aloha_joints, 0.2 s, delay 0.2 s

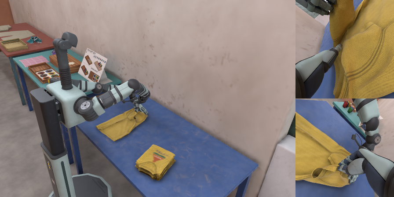R joints 115 18 30 81 2 -38 -80, 534 -92 105, -13 -7 -99, 18 98 -9, 0, tips 13 34 105, 19 42 106, 3 40 106, -11 39 102. L joints 75 -8 37 14 0 -53 -84, 625 -6 -10, 0 -1 -100, -19 98 -1, 25, tips 46 -87 62, 22 -120 81, 3 -128 85, -15 -121 82. Torso joints 735. Base. Camera -481 -1304 1151, 59 63 -51, 74 -68 2
[1.316, -0.132, 0.640, 0.241, -0.006, -0.925, -1.462, 0.30, 0.046, -0.087, 0.062, 0.022, -0.120, 0.081, 0.003, -0.128, 0.085, -0.015, -0.121, 0.082, 2.013, 0.306, 0.515, 1.419, 0.032, -0.670, -1.395, 0.00, 0.013, 0.034, 0.105, 0.019, 0.042, 0.106, 0.003, 0.040, 0.106, -0.011, 0.039, 0.102, 0.735, 0.000, 0.000, 0.000]

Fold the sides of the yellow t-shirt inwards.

[1.303, -0.146, 0.631, 0.206, 0.002, -0.942, -1.460, 0.28, 0.046, -0.087, 0.062, 0.023, -0.120, 0.081, 0.003, -0.124, 0.090, -0.014, -0.121, 0.082, 2.010, 0.289, 0.520, 1.419, 0.037, -0.657, -1.386, 0.00, 0.020, 0.074, 0.078, 0.014, 0.016, 0.089, 0.005, 0.027, 0.098, -0.011, 0.039, 0.102, 0.735, 0.000, 0.000, 0.000]
